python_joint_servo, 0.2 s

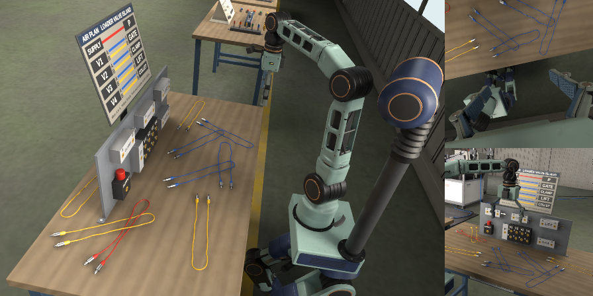R joints 59 1 7 84 0 95 -52, 269 -303 359, 0 0 -100, 0 -100 0, 138. Torso joints 298. Base. Camera 363 892 955, 2 -81 -59, -99 -11 11
arm.servo_j([1.030, 0.017, 0.125, 1.459, -0.001, 1.665, -0.905])
arm.gripper.move(0.138)
torso.move(0.298)
base.move(0.000, 0.000, 0.000)

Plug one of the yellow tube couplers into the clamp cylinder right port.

arm.servo_j([1.034, 0.017, 0.121, 1.459, 0.001, 1.666, -0.913])
base.move(0.030, 0.018, -0.038)
